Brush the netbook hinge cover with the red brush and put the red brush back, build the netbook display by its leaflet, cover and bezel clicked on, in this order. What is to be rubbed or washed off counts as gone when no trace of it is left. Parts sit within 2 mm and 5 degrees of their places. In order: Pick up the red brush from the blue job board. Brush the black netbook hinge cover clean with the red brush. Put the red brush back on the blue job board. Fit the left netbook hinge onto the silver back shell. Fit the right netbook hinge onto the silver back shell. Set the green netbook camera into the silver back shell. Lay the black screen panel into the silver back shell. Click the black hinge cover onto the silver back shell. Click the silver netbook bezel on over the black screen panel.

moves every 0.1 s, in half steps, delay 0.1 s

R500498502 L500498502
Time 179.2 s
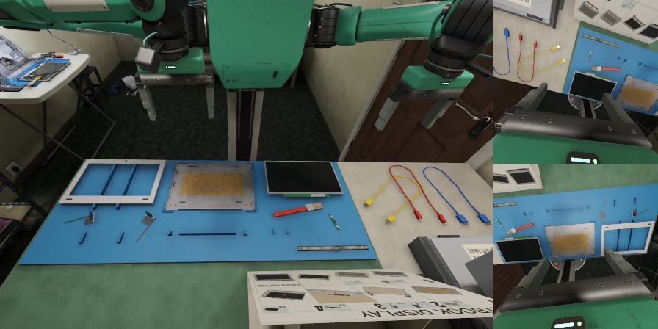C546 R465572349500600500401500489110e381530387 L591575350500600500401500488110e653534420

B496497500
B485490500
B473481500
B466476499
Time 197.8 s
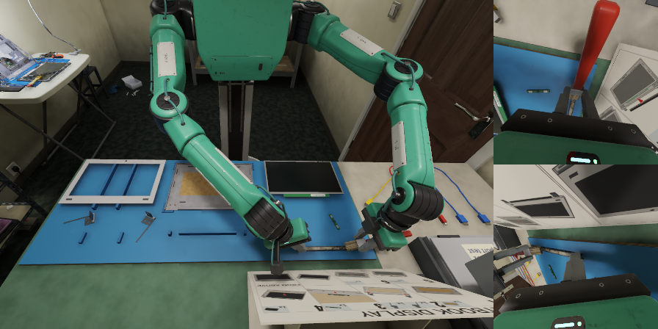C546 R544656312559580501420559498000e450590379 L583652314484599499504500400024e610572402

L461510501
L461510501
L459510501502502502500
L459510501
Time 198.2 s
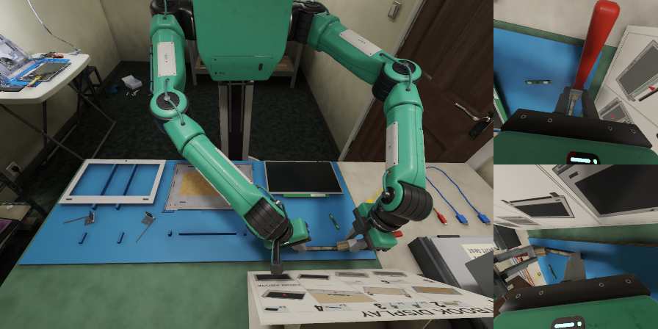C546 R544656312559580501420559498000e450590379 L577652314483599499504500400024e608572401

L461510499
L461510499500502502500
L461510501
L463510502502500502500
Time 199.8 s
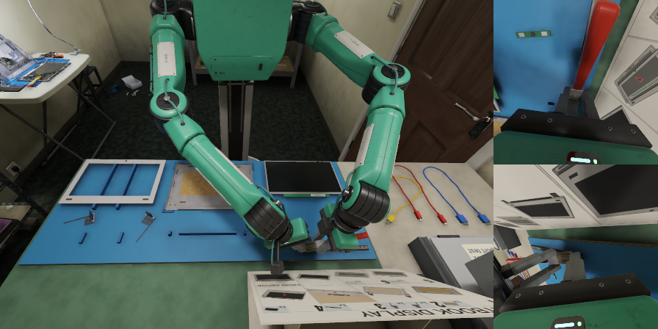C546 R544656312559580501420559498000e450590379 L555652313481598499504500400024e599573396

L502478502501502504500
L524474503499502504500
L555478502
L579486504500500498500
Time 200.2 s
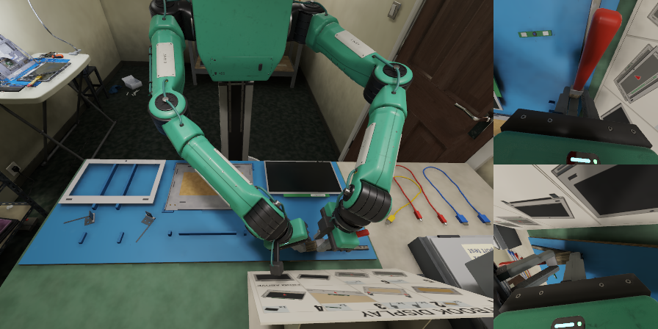C546 R544656312560580502420560498000e450590379 L557649313481598499503500400024e603571398

L602500503e529496515
L615500501501500494500e530494519
L622500503499500494500e532498520
L616498504499500494500
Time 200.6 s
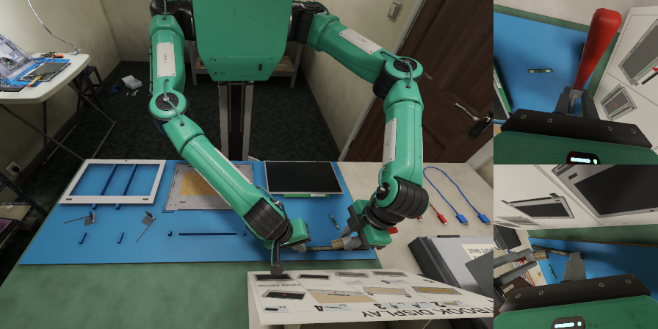C546 R544656312560580501420560498000e450589379 L579648314483599500503500400024e611570402

L598500504
L571500502501500496500
L547508500
L529514500
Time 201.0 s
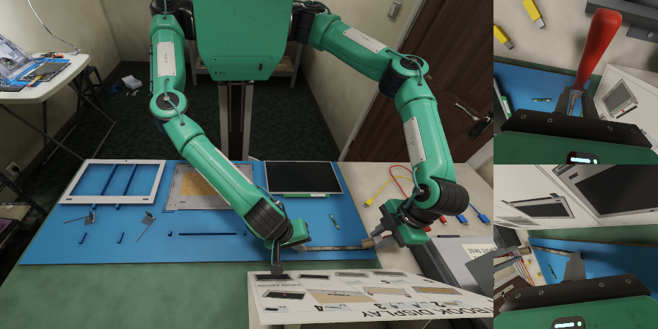C546 R544656312559580501420559498000e450589379 L598648315486599500503500400024e615570405

L512520501
L504520501
L500514500
hold
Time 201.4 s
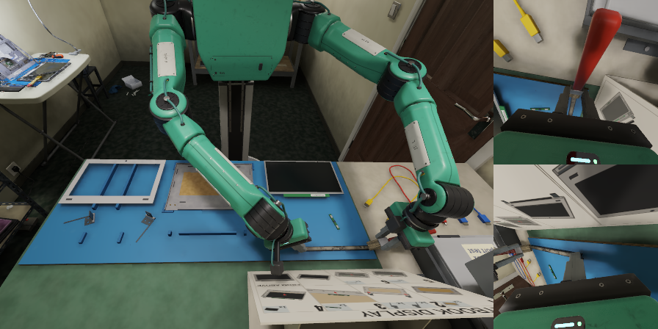C546 R544656312559580501420559498000e450589379 L602652315486599500503500400024e614572405

hold
L490506500
L484508500
L473508500
L461510499
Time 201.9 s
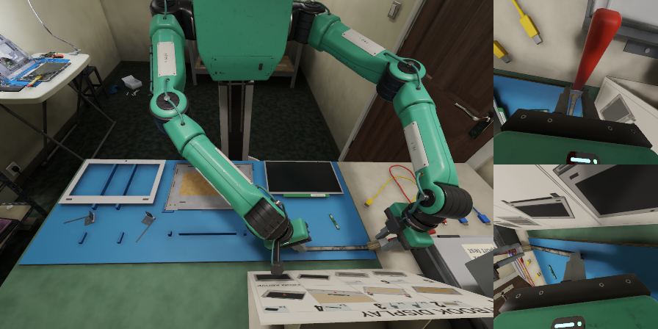C546 R544656312559581501419559498000e450589379 L602652315488599499504500400024e614572405

L449510499501502506500
L436510500
L430514501
L435518498
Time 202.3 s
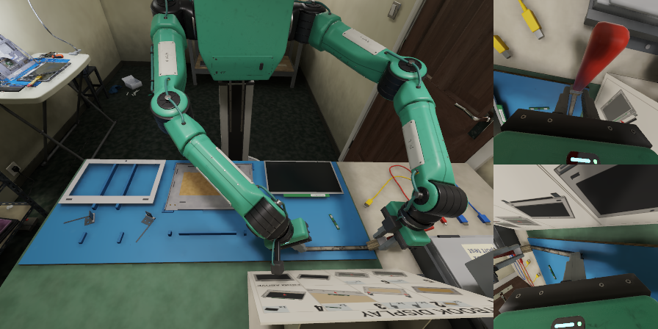C546 R544656312559581501419559498000e450589379 L597651315489599499504499400025e613571404

L433520497
L437518498501502513500
L441516499
L469500501
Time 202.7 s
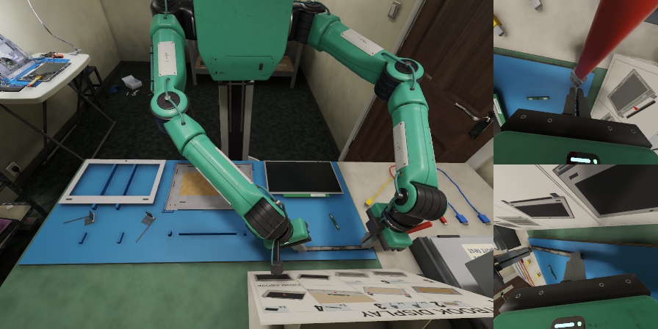C546 R544656312560580501420560498000e450590379 L585654314487599500503501400000e609573402

hold
hold
L500500500
hold
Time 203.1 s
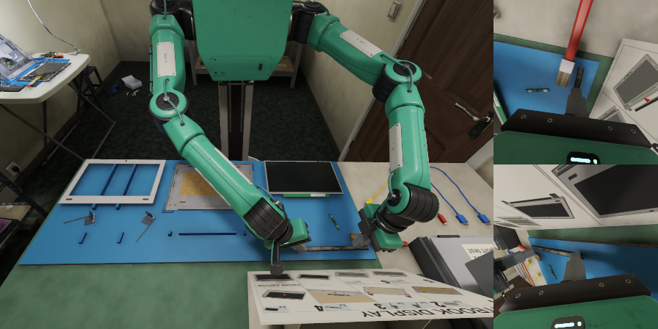C546 R544656312560580501420560498000e450590379 L583654314484599500503500400000e610573402

R500500502500500500500
hold
L500498502
hold
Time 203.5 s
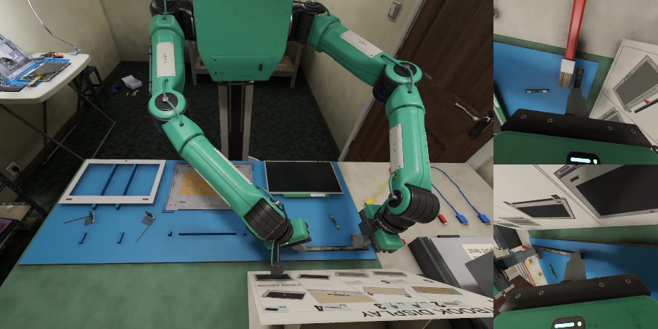C546 R544656312560580502420560498000e449589379 L583654314484599500503501400000e610573402

R499502504
R497498503 L500492502
R497492503 L500480502
R493486505 L507470506501500506534
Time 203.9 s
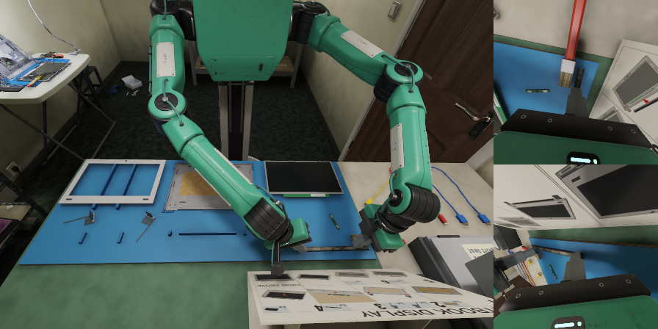C546 R544655312560580501420560498000e449589378 L584653314484599500503500400000e611572403

R485480505 L518470510500502518500
R479484503 L534478514499502531500
R479490503 L549488517498502543500
R485500503500498500500 L557494519499502551500
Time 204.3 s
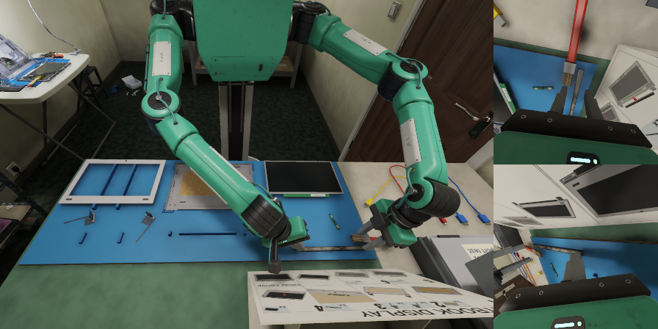C546 R541653312559580501420559498000e444588377 L589648316468595500502501400034e617574407

R491508502 L562494518498502553500
R497512503 L554492516498502545500
R501510504 L534494514499502531500
R501506504 L514494509500500516500
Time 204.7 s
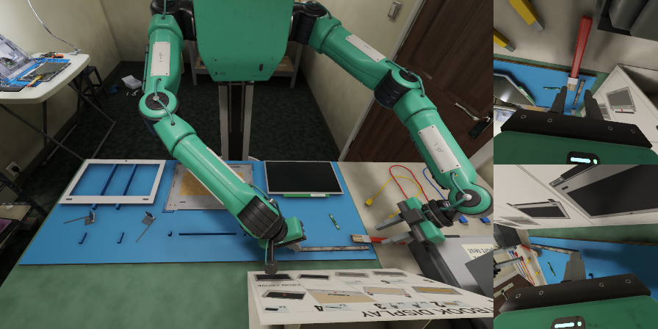C546 R540655312559580502420559497000e444589378 L602647319438578500500500400034e616582408

L503496507501500506500
L499496506
hold
hold
